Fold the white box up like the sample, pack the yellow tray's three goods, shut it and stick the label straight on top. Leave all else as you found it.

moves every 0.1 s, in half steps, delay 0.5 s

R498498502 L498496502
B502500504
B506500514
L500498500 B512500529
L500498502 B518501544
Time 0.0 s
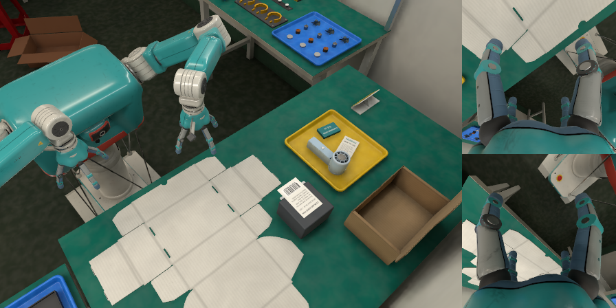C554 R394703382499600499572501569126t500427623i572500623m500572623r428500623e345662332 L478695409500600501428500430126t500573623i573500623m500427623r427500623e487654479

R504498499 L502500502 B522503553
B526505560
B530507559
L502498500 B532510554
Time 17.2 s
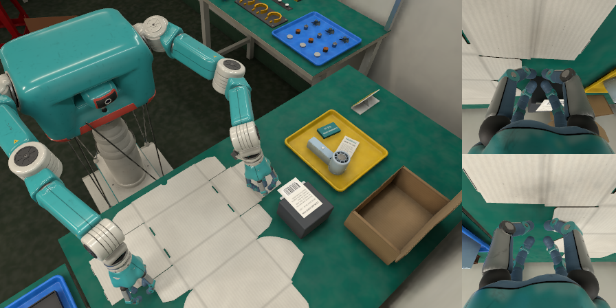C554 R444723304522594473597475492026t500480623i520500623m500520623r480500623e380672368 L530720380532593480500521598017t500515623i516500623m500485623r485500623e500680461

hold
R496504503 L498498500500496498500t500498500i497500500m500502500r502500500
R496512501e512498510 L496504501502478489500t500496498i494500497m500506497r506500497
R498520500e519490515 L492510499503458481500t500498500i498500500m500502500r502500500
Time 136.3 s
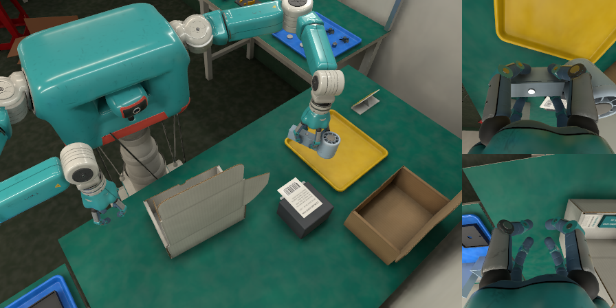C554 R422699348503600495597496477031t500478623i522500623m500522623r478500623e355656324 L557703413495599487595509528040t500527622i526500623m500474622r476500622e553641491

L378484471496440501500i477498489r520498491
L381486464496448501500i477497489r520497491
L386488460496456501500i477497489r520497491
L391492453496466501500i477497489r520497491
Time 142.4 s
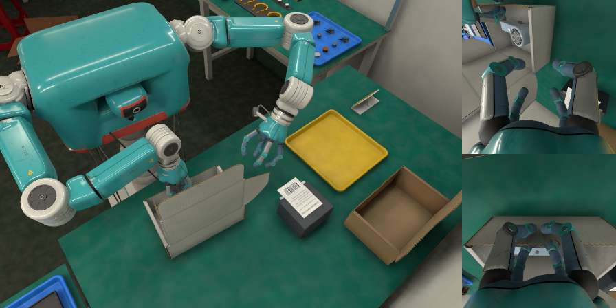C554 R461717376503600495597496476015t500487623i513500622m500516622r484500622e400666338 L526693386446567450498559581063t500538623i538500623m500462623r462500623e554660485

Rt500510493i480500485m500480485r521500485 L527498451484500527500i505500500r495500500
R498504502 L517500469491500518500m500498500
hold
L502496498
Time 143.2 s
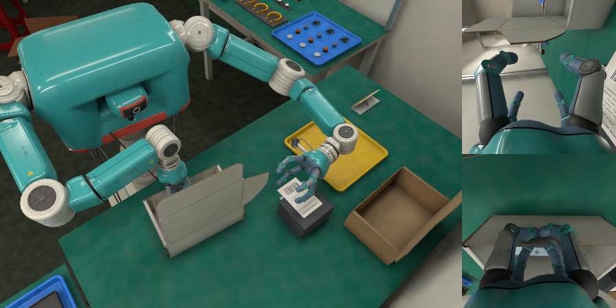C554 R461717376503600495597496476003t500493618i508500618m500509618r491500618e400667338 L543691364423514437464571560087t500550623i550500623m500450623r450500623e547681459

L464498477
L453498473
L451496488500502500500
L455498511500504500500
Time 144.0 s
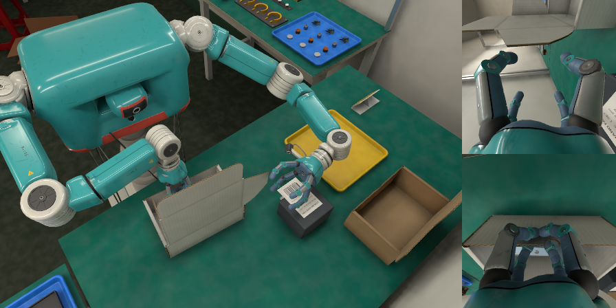C554 R461717376503600495597496476003t500493618i508500618m500509618r491500618e400667338 L535691359423514437464571560087t500550623i550500623m500450623r450500623e546683458

L434498503502514502500t500501500e499502494
L435498484500510502500t500496500i496500500m500505500r505500500e495506479
L441498471t500494499i493500500m500509500r509500500
L452496467500502500500t500486499i481500498m500520498r520500498
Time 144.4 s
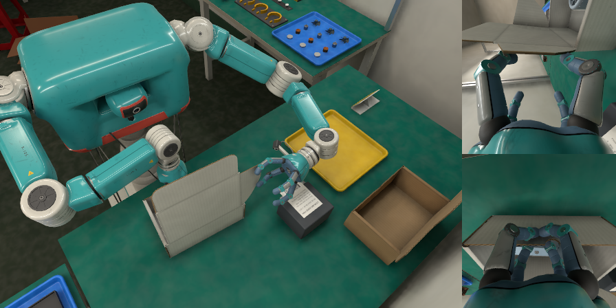C554 R461717376503600495597496476003t500493618i508500618m500509618r491500618e400667338 L525691366420514442467571562086t500549623i550500623m500450623r450500623e546686466

R498504502 L465496473t500479496i471500493m500530493r530500493
L476498479t500478494i471500491m500529491r529500491
L484498486t500482495i477500492m500523492r523500492
L484498490t500504504i508500505m500490505r491500505
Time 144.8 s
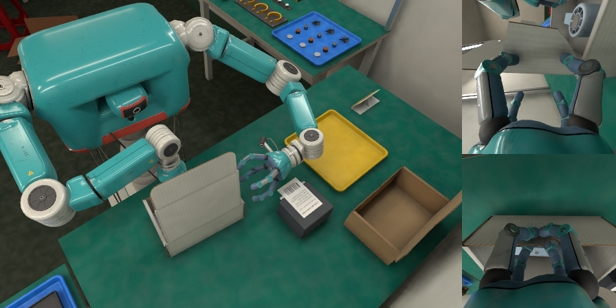C554 R461717376503600495597496476003t500493618i508500618m500509618r491500618e400667338 L511691366415514449472570566082t500547623i546500623m500453623r453500623e545687463

L487498492t500509505i514500507m500485507r487500506
L489498492t500505504i512500506m500488506r489500505
L491498491t500497500i496500500m500505500r505500500
L492498491t500494498i489500497m500511497r511500497
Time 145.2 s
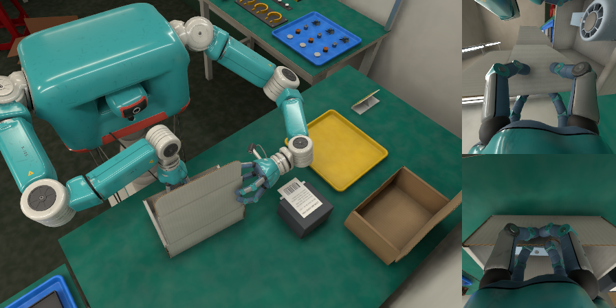C554 R461717376503600495597496476003t500493618i508500618m500509618r491500618e400667338 L505691360415514450472570566031t500524619i520500617m500480617r479500618e544688458

L492498491r510500497
L492496491t500495499i489500497m500510497r509500497
L494496491t500496499i491500497m500508498r508500498
L496498490t500495499i491500497m500508498r508500498
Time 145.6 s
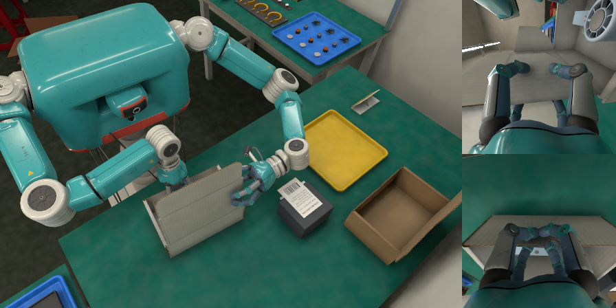C554 R461717376503600495597496476003t500493618i508500618m500509618r491500618e400667338 L503691358415514450472570566044t500528623i530500623m500471623r470500623e543688456

L497500492t500495498i490500496m500508497r509500497
L497498492t500494498i490500496m500508497r508500497
L497498494t500495499i490500496m500508497r508500497
L497498494t500495499i490500496m500509497r508500497
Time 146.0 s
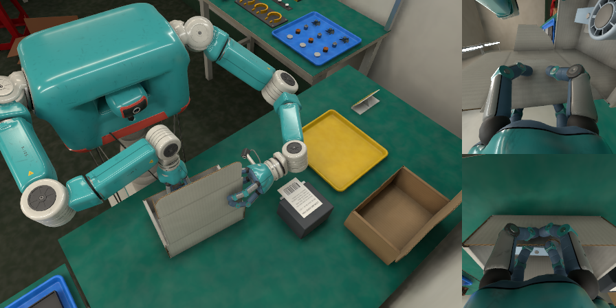C554 R461717376503600495597496476003t500493618i508500618m500509618r491500618e400667338 L501691356415514450472570566027t500522621i520500621m500481620r480500621e542688454

Li488500495m500510496r509500496
L496498499t500495498i487500494m500511495r510500495
Lt500495497i486500493m500512493r511500494
Lt500494496i484500491m500513492r512500493
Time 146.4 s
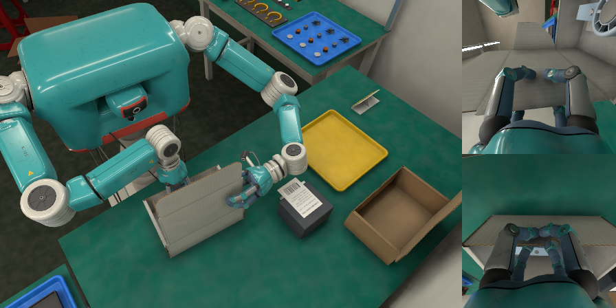C554 R461717376503600495597496476003t500493618i508500618m500509618r491500618e400667338 L501691355415514450472570566015t500516619i515500619m500487619r487500619e542688453

Lm500514491r513500492
Lt500493497i482500490m500515491r514500492
Lt500493496i481500489m500516490r515500491
L496498503t500492496i480500488m500518489r516500490
L499498504t500494496i484500491m500514491r513500492
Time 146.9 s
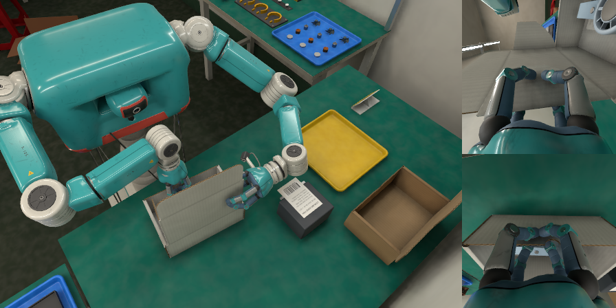C554 R461717376503600495597496476003t500493618i508500618m500509618r491500618e400667338 L501691354415513450472570566013t500514619i515500620m500488619r488500619e542688452

L501498508t500498499i494500498m500505498r505500498
L504498512t500501500i501500500m500499500r499500500
L511498517t500502500i502500500m500498500r498500500
Ri481500486m500481486r520500485 L518498521t500501500i500500499m500500499r500500499
R496502503t500509494i482500487m500482487r518500487 L520498525t500501500i501500499m500499499r500500499
Rt500508495i483500489m500483489r517500488 L524496524t500503500i503500500m500497500r498500499
R497500505t500504498i489500493m500488493r512500493 L531496527t500515502i515500501m500482502r484500501e512490524
Rt500494503i503500501m500502501r498500501 L535498531t500508503i510500502m500487503r489500502
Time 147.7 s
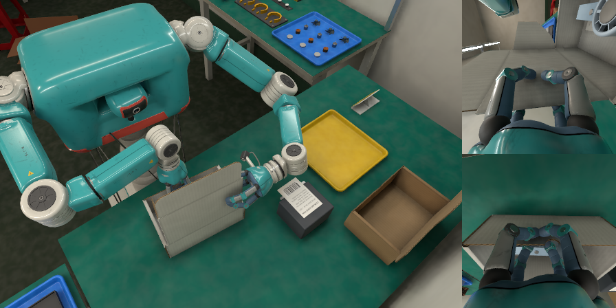C554 R461717376503600495597496476003t500493618i508500618m500509618r491500618e400667338 L501691355415514450473570566015t500515619i516500620m500487620r486500620e542688454

R497498505500502500500t500484505i515500505m500514505r486500505 L546498533t500514503i518500502m500483503r480500502
R497492505t500486505m500513505 L552492532500500498500t500507501i507500501m500493501r491500501
R497462505t500484503i519500504m500521504r479500504 L545478515503498493500t500513501i511500501m500489501r488500501
R496432499502500498500t500495500i507500501m500507501r492500501 L534462495506496489500t500505500i502500500m500496500r498500500
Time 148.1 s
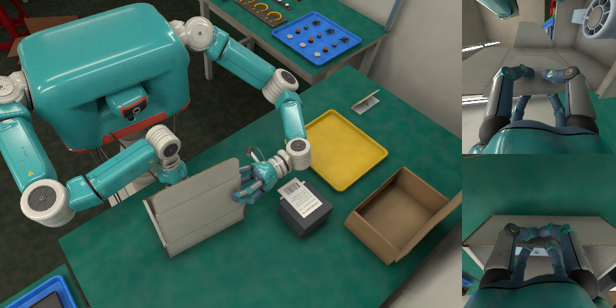C554 R461717376503600495597496476004t500492618i508500618m500509618r491500618e400667338 L506691360415514450472570566021t500518619i520500621m500483620r482500620e544687459

R482426487508500489500t500492500i509500501m500509500r491500500 L523448480508494485500t500509500i507500500m500491500r493500500
R461438474519498477500t500497500i503500500m500502500r498500500 L518444473509494480500t500504500i503500500m500496500r497500500
R438456457528498461500t500493500i507500500m500506500r494500500 L515442469509494480500t500507500i506500500m500493500r494500500e516438471
R424472445536498448500t500497500i504500500m500503500r497500500 L515442469509494480500t500504500m500496500
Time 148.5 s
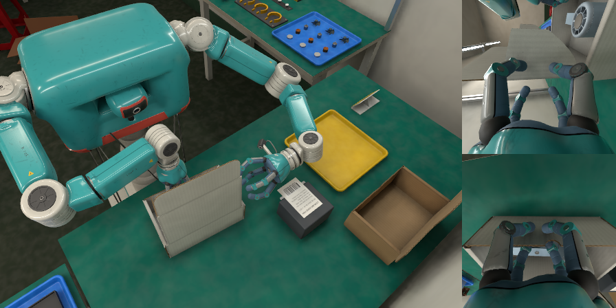C554 R460716377503600495597496475029t500478623i520500622m500520623r480500623e400666338 L516691367415515449473570566052t500532623i535500623m500467623r465500623e546685464

R422484442533496440500t500493500i508500500m500507500r493500500 L514442471509494480500t500505500i506500500m500494500r494500500
R428490443527496439500t500497500i504500500m500504500r496500500 L512442472509494480500i504500500m500496500r496500500
R437494447518496436500t500492500i508500500m500508500r492500500 L505444471509494478500t500506500i506500500m500494500r494500500
R443500450512496433500t500497500i503500500m500503500r496500500 L495448468510496476500t500504500i504500500m500496500r496500500
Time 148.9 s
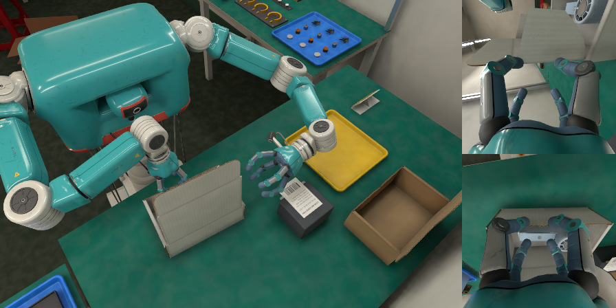C554 R455702373515599505596486475046t500470623i529500623m500530623r470500624e384665329 L522680362420528448479569569069t500541623i541500623m500459623r459500623e550673459

R452506453505498432500t500491500i509500500m500509500r491500500e353544578 L485448468512496476500t500506500i506500500m500494500r494500500
R459510456499500433500t500497500i504500500m500504500r496500500 L477450469512496476500t500503500i504500500m500496500r496500500
R469512458490504439500t500490500i511500500m500511500r490500500 L471454468512496474500t500506500i506500500m500494500r494500500
R480516465483512446500t500497500i504500500m500504500r496500500 L467460471512496474500
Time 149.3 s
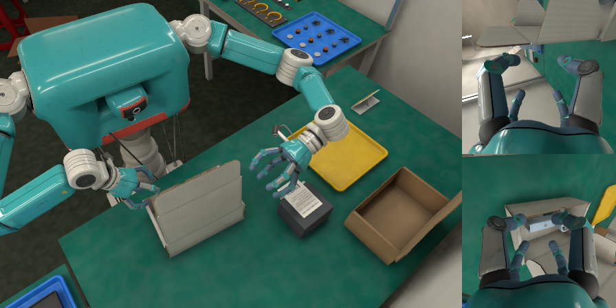C554 R440699361555579527583453471058t500464623i536500623m500536624r465500624e340678331 L525669355427543446485567573080t500546623i546500623m500454623r453500623e551661451

R496520472477522457500t500490500i510500500m500511500r489500500 L474466478509498480500
R509520480471530470500t500496500i504500500m500504500r496500500 L484478488504498489500
R521516491471530482500t500489499i511500499m500511499r489500499e505548544 L493490495501500496500
R526516498472530488500e526576563
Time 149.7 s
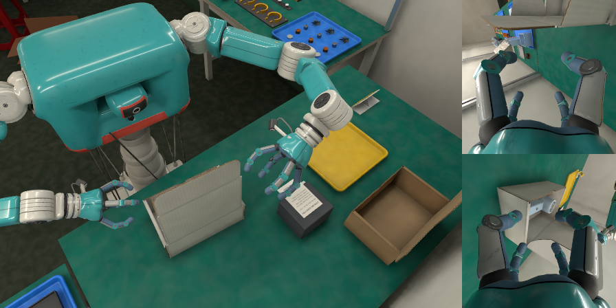C554 R431700352585544530552420470072t500457623i543500623m500542624r457500624e314688348 L522659348438560449495562579091t500552623i552500623m500448623r448500623e548648441

R528516500474530492500t500494500i507500500e546594582
R532514497477528496500e556588582 L500496502
R534512497483522497500m500502500r498500500e559566565
R536512496489514498500e551544540
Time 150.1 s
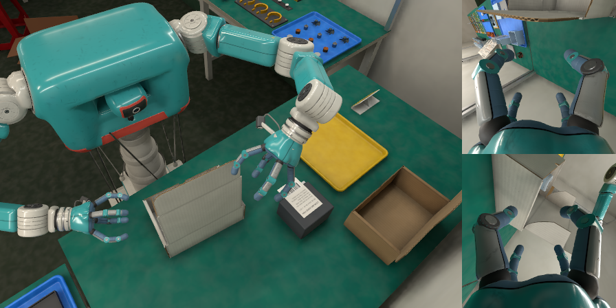C554 R432703346597521509523404481090t500448623i551500624m500551624r449500624e311700361 L518654344447570452501557582099t500556623i556500623m500444623r444500623e545641436

R534510499
R528510500498502500500
R520512501
R510516500
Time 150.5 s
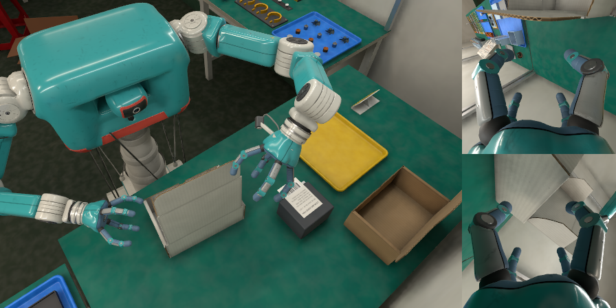C554 R439707344598515485514401495104t500441623i559500623m500559623r441500623e322718376 L517654343446570452501557582099t500556623i556500623m500444623r444500623e545642436

R502516500
R498512500
R498508500
R498508500
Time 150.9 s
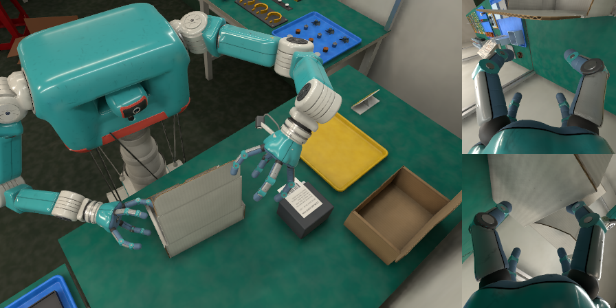C554 R445710344597514480514401497106t500441623i559500623m500560623r440500623e329722379 L518654343446570452501557582099t500556623i556500623m500444623r444500623e545642436

hold
hold
L484494499501500496500t500502500i503500500m500497500r497500500
Ri500500499 L465492494505500493500
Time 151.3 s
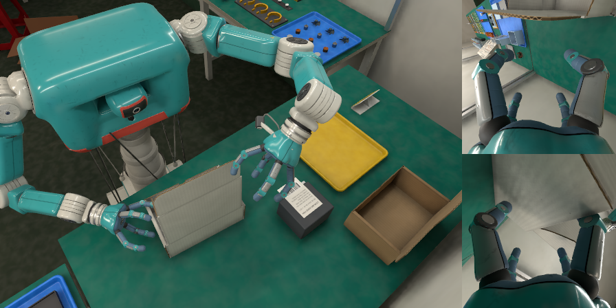C554 R446712344597513480513401497106t500441623i559500623m500560623r440500623e329722379 L517654343446570452501557582099t500556623i556500623m500444623r444500623e545642436

L438488494506500489500t500503500i503500500m500497500r497500500e487474482
Re496500503 L423488502510500484500e483464482
L417494527511502480500
L419508551513500478500
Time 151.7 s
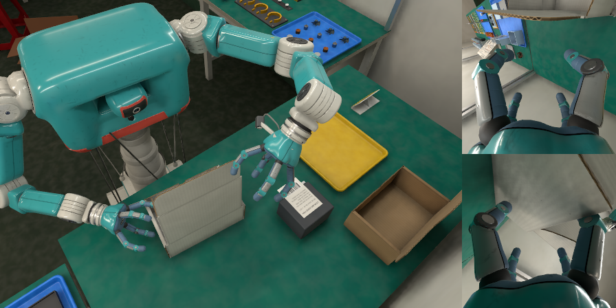C554 R446712344597514481513401496106t500441623i560500623m500560623r440500623e329722379 L517653343447570453502557582100t500557623i556500623m500444623r444500623e544641436

L423516563514500473500
Ri500500501 L425528563517500469500
L426538558521500464500
L428546556520500462500e464462465
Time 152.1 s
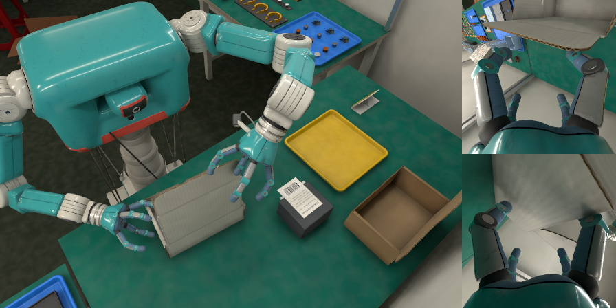C554 R446712343597514481513401496106t500441623i559500623m500560623r440500623e329722379 L502653345455579458508550586105t500559623i559500623m500441624r441500623e542635432

L435552551519498465500e461470462
L443554546517498467500e459476460
L454554540514498471500e461486462
Ri498500500 L463550534511500478500t500501500e468498467
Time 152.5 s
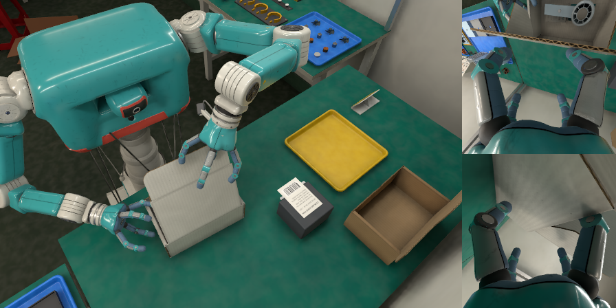C554 R446712343597514481513401496106t500441623i560500623m500560623r440500623e329722379 L486659358475592469518536591105t500559623i559500623m500441624r441500623e539628431

L470548529507500483500
L476552526504500485500
Ri496500501 L483560519496500488500t500501500
L493566509489500492500i502500500
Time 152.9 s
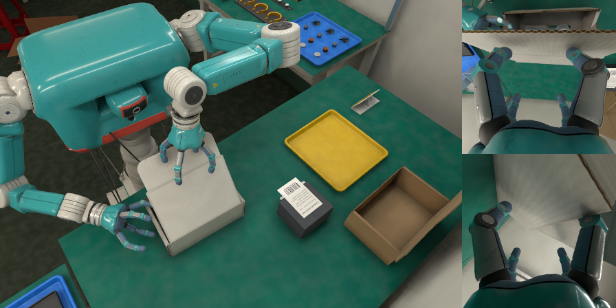C554 R446712343597514480513401496106t500441623i561500623m500560623r440500623e330722379 L474671368499598480524519595105t500559623i559500623m500441624r441500623e531623423

Ri495500502 L505564493482500491500t500499500i503500500
Ri496500501 L513558480478500487500t500499500i503500500
L517544469478500487500i501500500
L519530465480500491500
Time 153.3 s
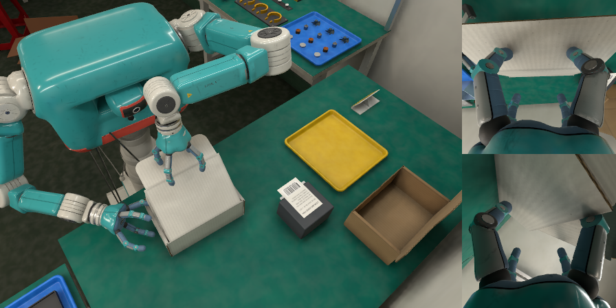C554 R446712344597514481513401496106t500441623i562500622m500560623r440500623e329722379 L469682373510598482526514595106t500560623i557500623m500441624r441500623e526625418

L512516476487500494500t500498501
L506504489
Lt500497501
L503498495
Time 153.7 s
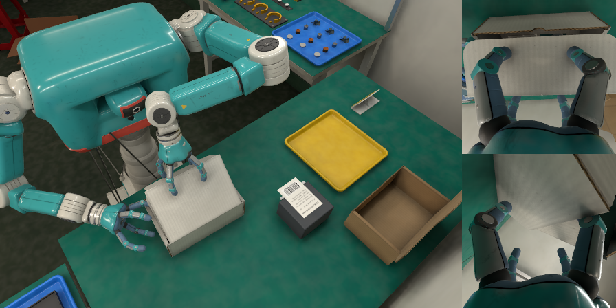C554 R446712344597514481513401496106t500441623i559500623m500560623r440500623e329722379 L471693370518594470528525593107t500561623i560500623m500441624r441500623e526630415

Lt500496501
R498502500i499500500
R498496500496498501500
R498486500496494501500 Lt500496501
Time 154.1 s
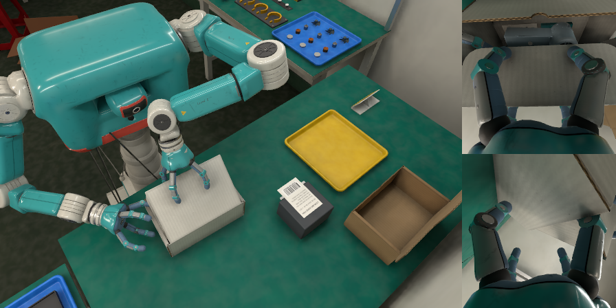C554 R446712344597514481513401496106t500441623i559500623m500560623r440500623e329722379 L473695368521591465528528592107t500561623i560500623m500441624r441500623e525631415

R494476503
R472478504498496500500
R452486506i501500500 L502500500t500497500
R440486504 L497510505500498500500t500498500
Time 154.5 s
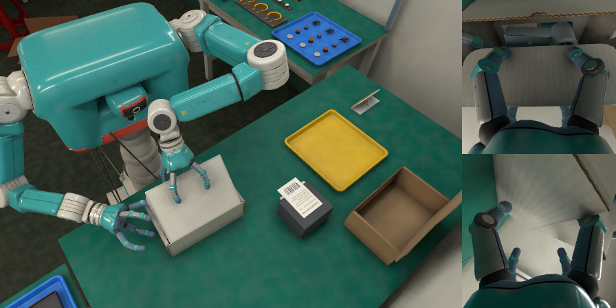C554 R446712344597514481514401496106t500441623i558500623m500560623r440500623e329722379 L473696367521591465528528592106t500560623i560500623m500441624r441500623e525631415

R437478498 L494520511500496500500
R440470489 L492526515498496500500
R443464485 L492526515498496500500t500499500
R455468485 L496516511t500499500
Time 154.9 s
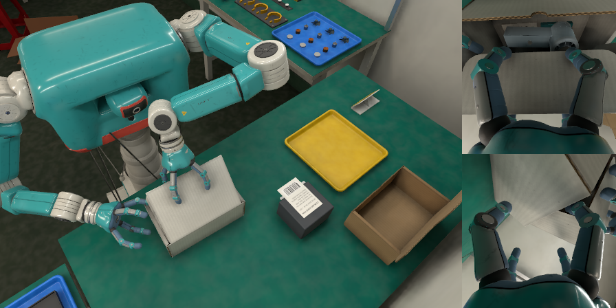C554 R441709344598515484514401498106t500441623i559500623m500560623r440500623e323718376 L473696367521591465528529592104t500558624i560500623m500441624r441500623e526631415

R472478490 L501506504502498500500t500499500
R487488494500500498500 L502502502t500499500m500503500
hold
Lt500499500i499500500
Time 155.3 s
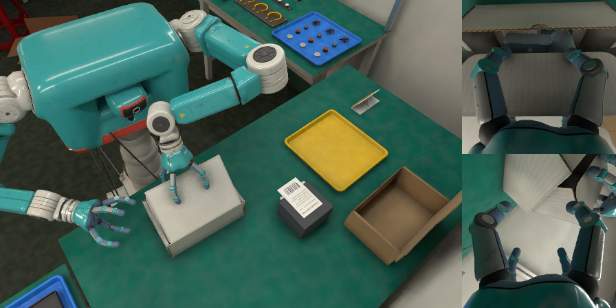C554 R428703343598514484514401498106t500441623i559500623m500560623r440500623e309708374 L472700370522591465525530592107t500559623i560500623m500439623r440500623e525634414

Lm500504501r501500501
L500502502502500502500t500494501i491500501m500512502r511500502
L500508502505500503500t500493501i490500501m500513502r512500501
L499512504509500507500m500511501
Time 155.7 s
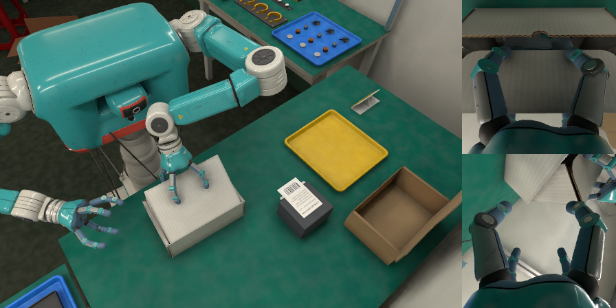C554 R424700341598514484514401498106t500441623i559500623m500560623r440500623e304702372 L471701370522591465525529592107t500559623i560500623m500439623r440500623e524635413

L497508507511500508500
L494502511511500506500
L492500513511500506500
L490500516513500508500
L492502513521500515500t500494500i494500500m500509500r509500500e505504505
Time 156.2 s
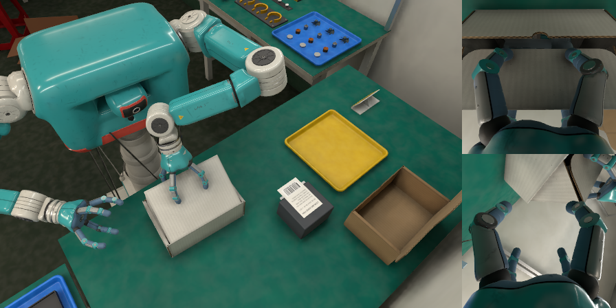C554 R424700341598514484513401498106t500441623i559500623m500560623r440500623e304702372 L471702370521592467524528593099t500556624i555500624m500443624r444500623e525636413

L492506513529500520500t500494500i492500500m500511500r510500500
L492512511534500521500t500493499i491500499m500512499r512500499
L493514509529500518500t500493499i490500499m500513499r513500499
Lt500503499i505500499m500496500r495500500
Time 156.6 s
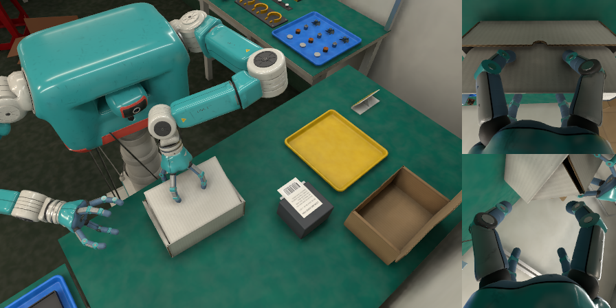C554 R424700341598514484513401498106t500441623i559500623m500560623r440500623e304702372 L470703373517595474523522595094t500553624i553500624m500446623r446500623e526637414

Lm500491500r489500500
Lm500488500r487500500
Li504500500m500494500r495500500
L498502502502500502500m500499500r499500500
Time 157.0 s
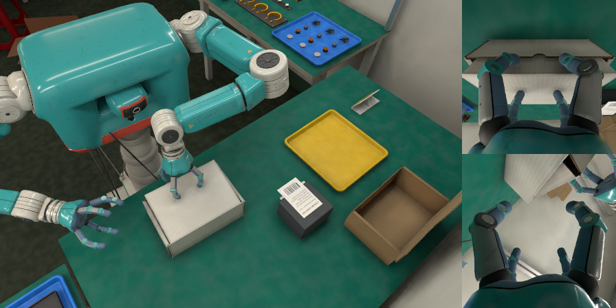C554 R424700341598514484514401498106t500441623i559500623m500560623r440500623e304702372 L468705375504600495521504598077t500546624i543500624m500455623r457500623e527640414

L499514504507500505500r502500500
L497518505509500507500m500502500
L498514502
Lm500503500
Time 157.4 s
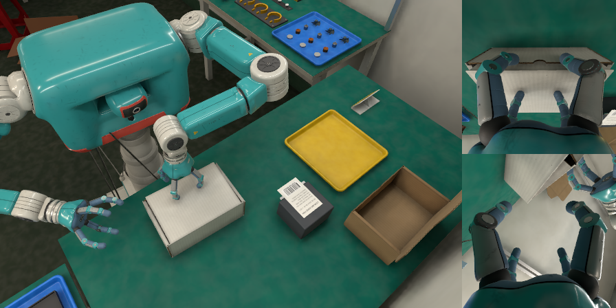C554 R424700341598514484513401498106t500441623i559500623m500560623r440500623e304702372 L468706376501600498521502598088t500549623i549500623m500449623r448500623e527641414

L500500502
hold
Lr502500500
L499484506
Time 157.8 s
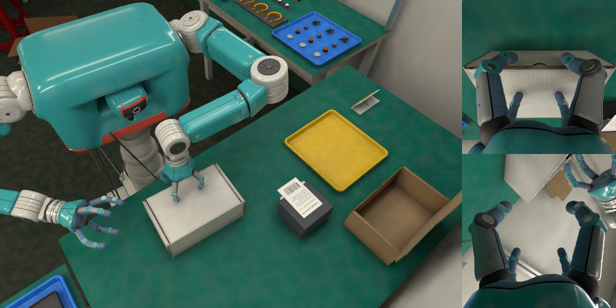C554 R424700341598514484514401498106t500441623i559500623m500560623r440500623e304702372 L467708376498600503521498598088t500550623i550500623m500448623r449500623e527643414

L503456516498500498500
L503440518495500497500r500500501
L503446516495500497500m500499500r499500500
L502466510
L501484506
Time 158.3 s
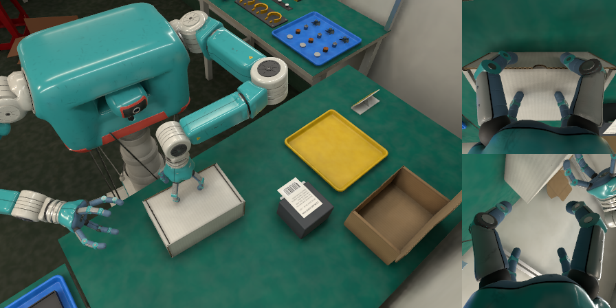C554 R424700341598514484513401498106t500441623i559500623m500560623r440500623e304702372 L468709377498600503521498598087t500550623i550500623m500450623r450500623e527643414

hold
hold
hold
L498498500 B496500499
